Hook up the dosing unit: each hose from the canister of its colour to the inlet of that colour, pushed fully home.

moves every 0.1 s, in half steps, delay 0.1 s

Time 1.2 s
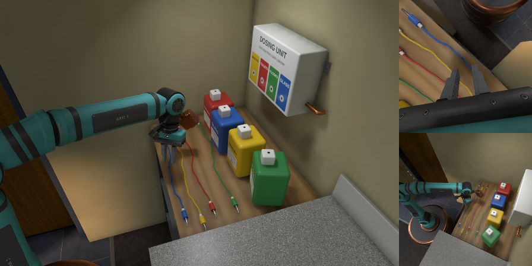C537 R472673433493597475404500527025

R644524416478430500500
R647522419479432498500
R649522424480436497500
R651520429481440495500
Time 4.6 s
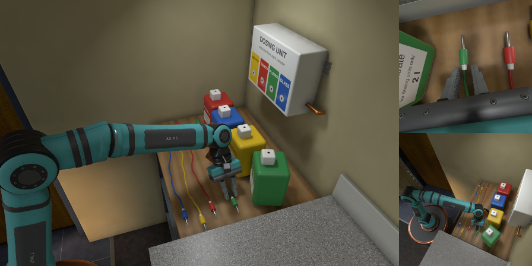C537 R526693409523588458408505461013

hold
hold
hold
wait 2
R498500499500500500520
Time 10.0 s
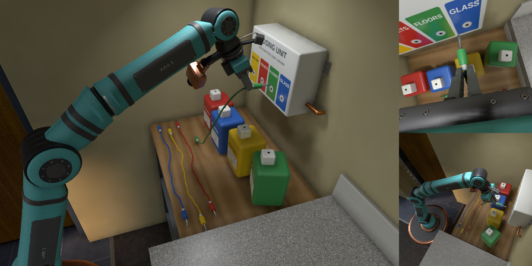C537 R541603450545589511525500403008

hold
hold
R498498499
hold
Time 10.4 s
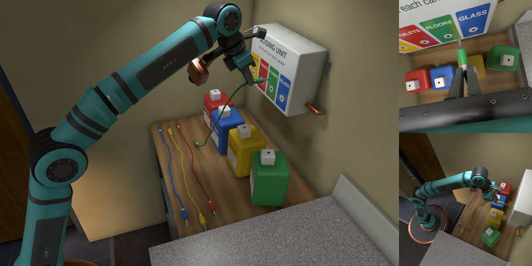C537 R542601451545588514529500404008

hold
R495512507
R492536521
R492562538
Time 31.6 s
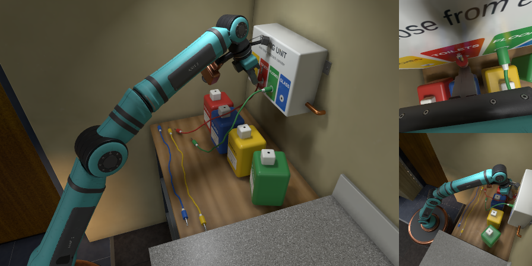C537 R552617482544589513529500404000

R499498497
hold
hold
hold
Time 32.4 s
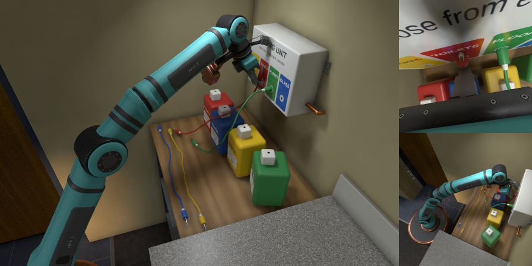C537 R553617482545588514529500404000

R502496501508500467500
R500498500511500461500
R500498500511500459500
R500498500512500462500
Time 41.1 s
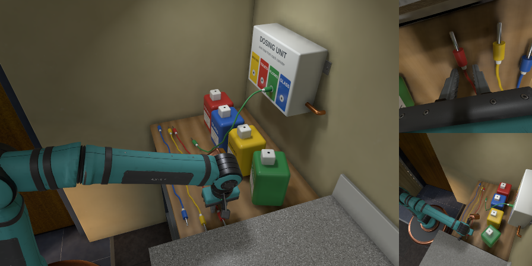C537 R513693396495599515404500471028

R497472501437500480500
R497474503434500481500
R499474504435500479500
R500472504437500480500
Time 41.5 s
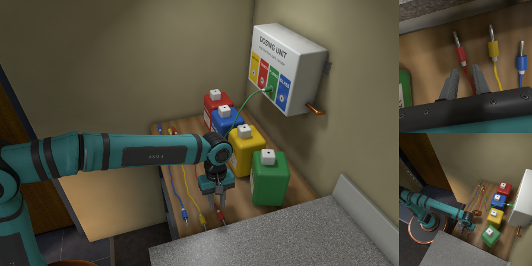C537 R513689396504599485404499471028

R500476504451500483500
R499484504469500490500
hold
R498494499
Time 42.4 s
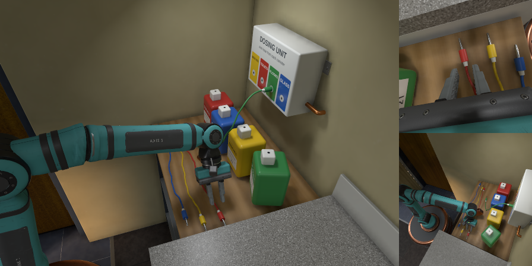C537 R513686397513588455404500471028

R503544486
R502528490
hold
hold
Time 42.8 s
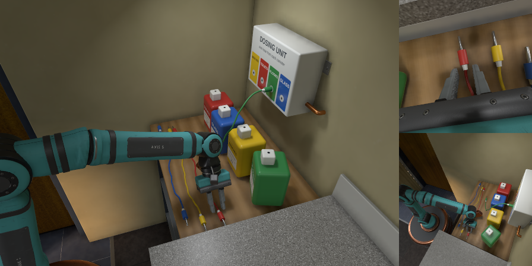C537 R514694395515588455405500467028

hold
R498498499500498500472
hold
hold
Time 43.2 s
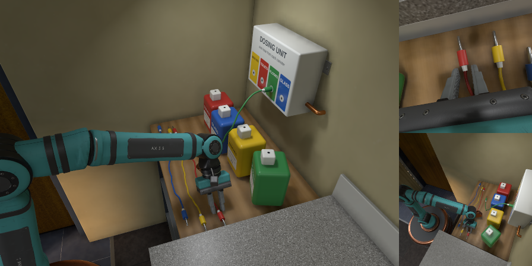C537 R514694395515588455406500467013

hold
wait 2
R496466500500498500500
R494432504502494501500
R498394521503478499500
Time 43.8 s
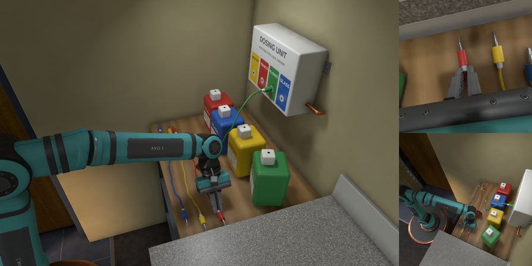C537 R513694395516588455406500466009

R505372538501464498500
R513364556500450500500
R517362567500444500500
R517364573500442500500
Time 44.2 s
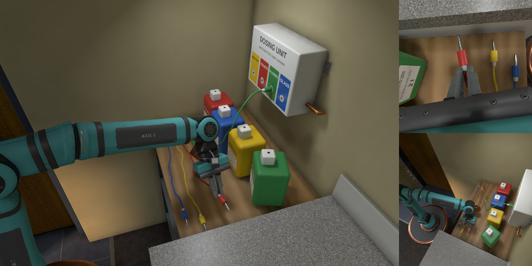C537 R514675400523588459413500451009

R518364577500442500500
R517366584501444498500
R516368587501444498500
R516372592501446498500
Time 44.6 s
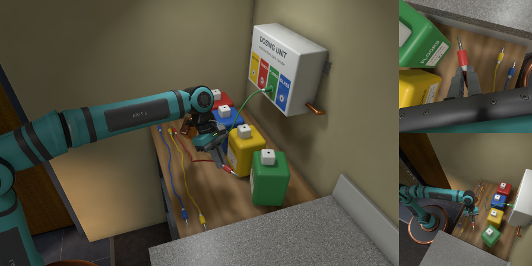C537 R517653413535588469433500425009

R517376596500446500500
R518382603500444500500
R518388610501444498500
R522398617501442498500
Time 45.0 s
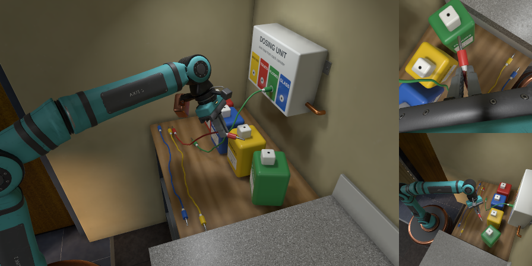C537 R520633428542589481460500409009

R527410626501440498500
R532428634501440498500
R538448641501440498500
R548472643501442498500
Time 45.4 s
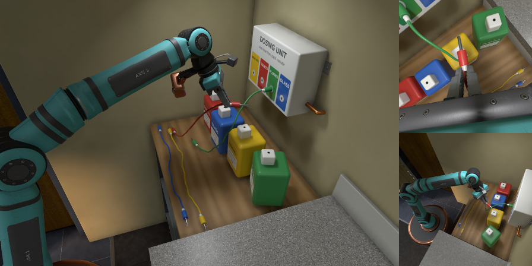C537 R524617449547588496492500400009

R557494637500448500500
R566508613500460500500
R564514584502472501500
R546510548503484499500
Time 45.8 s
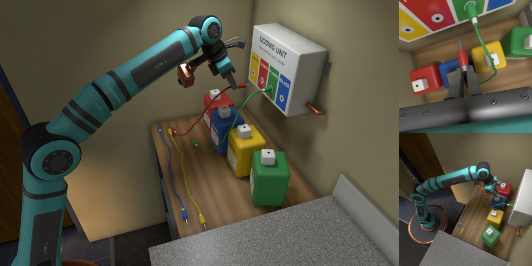C537 R533615471545589509522499402009

hold
R507498505
hold
hold
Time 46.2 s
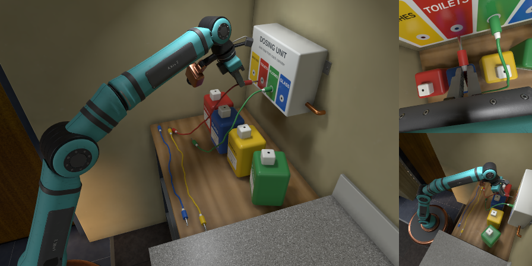C537 R539616477545588513528500404009

hold
R499498497
hold
R500498496
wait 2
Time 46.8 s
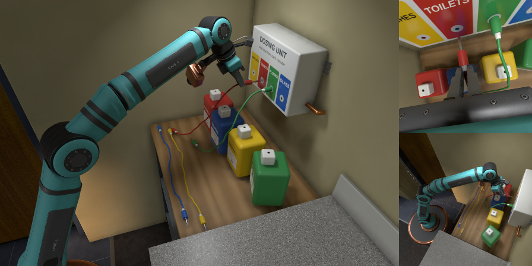C537 R539616478545588513528500404009

hold
R508498501499500502500
R518498503
R526500506499498504500
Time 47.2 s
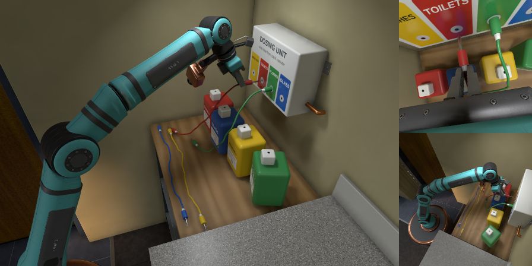C537 R540616478545588513528500404009

R526500506
R516496502500500500500
hold
hold
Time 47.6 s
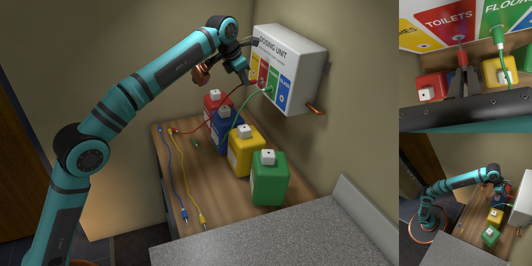C537 R544617479544589513529500404009

hold
hold
R508498501
R516498504
R524500505501500498500
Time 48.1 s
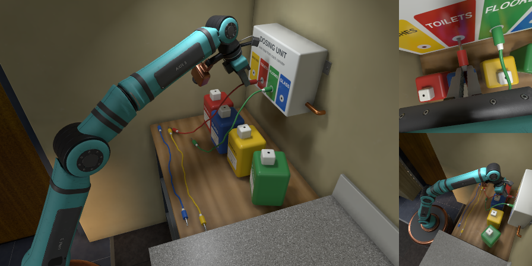C537 R544617479544589513529500404009

R526502506501500496500
R529502507502500494500
R529504507
R533504508
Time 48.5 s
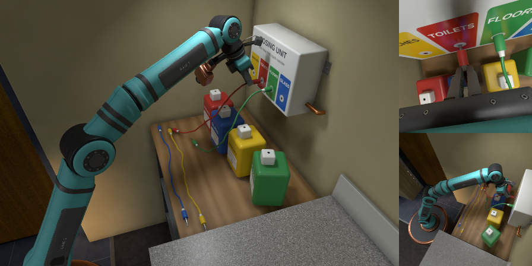C537 R547617480545589513529500404009

R537506510
R529506507501500496500
R519506505
R514504503501498496500
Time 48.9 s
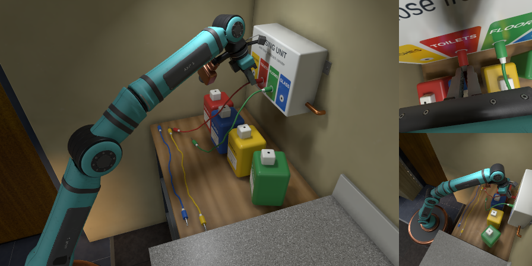C537 R550616481544589513528500404009

R506502500500498500500
R504502500
R504502500
hold
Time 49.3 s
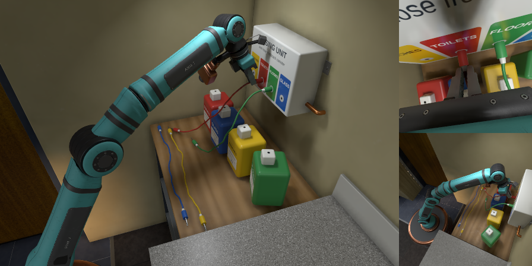C537 R550616481543589513529500404009

hold
R503502499
R499502497501500498516
hold
hold
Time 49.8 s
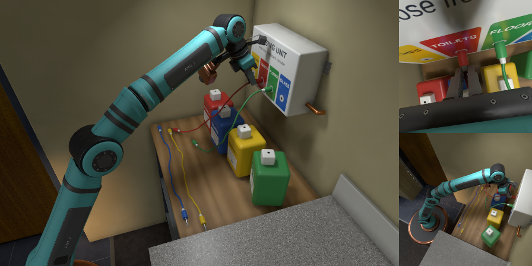C537 R550616481544589513529500404011

R493492495
hold
hold
hold
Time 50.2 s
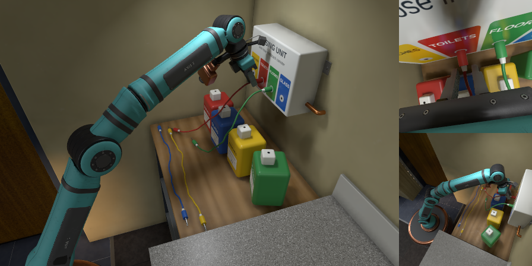C537 R550617480544589513529500404025

R488482493500502500500
R478472485500504500500
R459476463500514500500
R444496438500524500500
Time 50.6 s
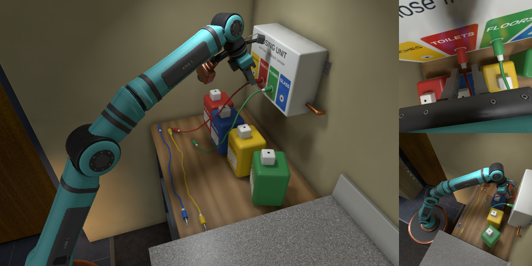C537 R548614479544589512528500404025

R430516409500538500500
R417534387500548500500
R412548377500556500500
R410560371500558500500
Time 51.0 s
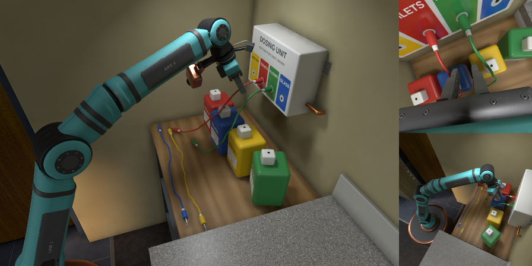C537 R537618465546589503506500400025

R414568373499558502500
R418576372499558502500
R423584376499558502500
R429592379500558500500
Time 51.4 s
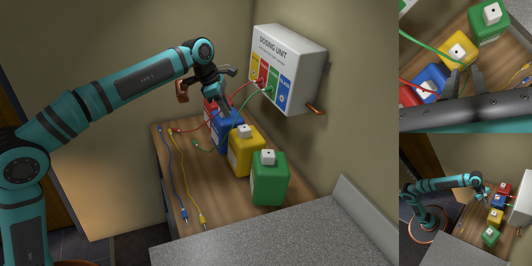C537 R523629444545589488473500404025

R434602383500558500500
R440610387500558500500
R447616392499558502500
R454620397499558502500
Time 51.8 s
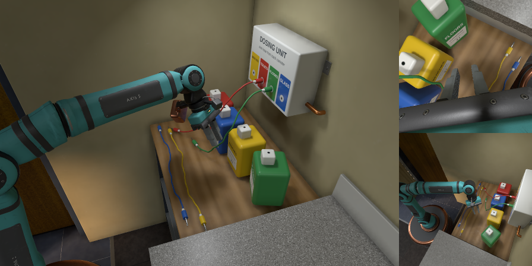C537 R513647425539588474444500417025

R455622399499558502500
R454622401500558500500
R451620400500556500500
R446614400500554500500
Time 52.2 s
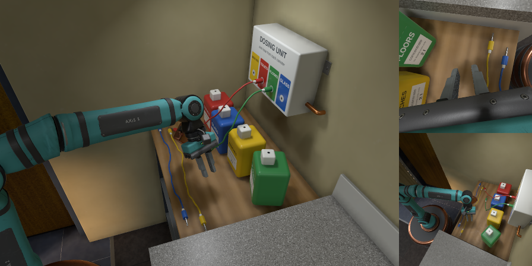C537 R506667409528589463420500440025

R450598408500548500500
R454578425500538500500
R470550450499524502500
hold
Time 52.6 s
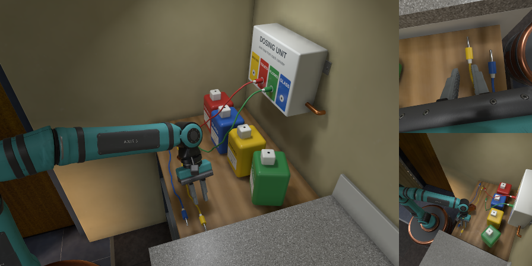C537 R498683395518589457407501463025

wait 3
R498498499
hold
R497498501
hold
R497498501
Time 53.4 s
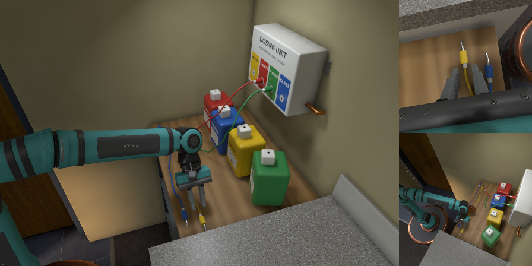C537 R497685393515589456406500466025

hold
hold
R501520498499506497503
R506540496499512497500
R507550492498512499500
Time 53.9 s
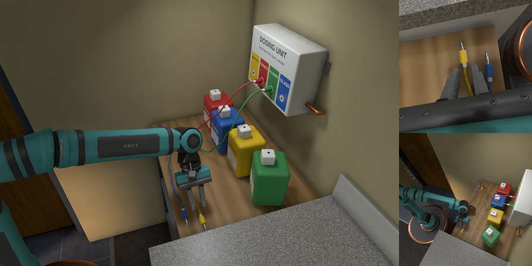C537 R497686393515588456406500466026

R506544490
R501528492
hold
R499502497
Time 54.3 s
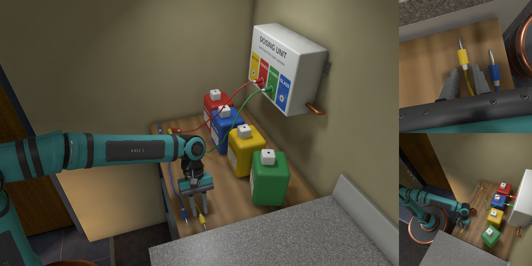C537 R498694392513588454404500471028

hold
R498498499500500500472
hold
hold
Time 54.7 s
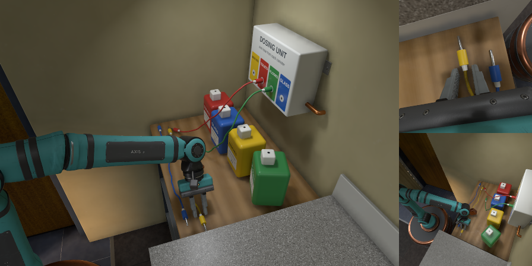C537 R498694391513588454404500471015

hold
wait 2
R495466502501496498500
R495430509501490498500
R504396529501474498500
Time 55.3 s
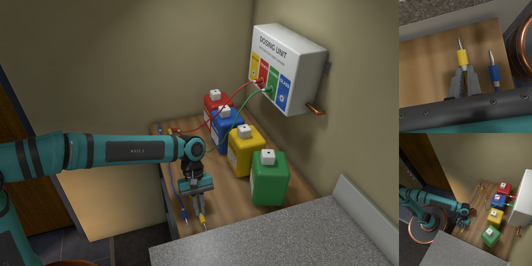C537 R498692392514588454404500470009

R517378551502460501500
R529372571499448502500
R535370582500444500500
R537368587500444500500
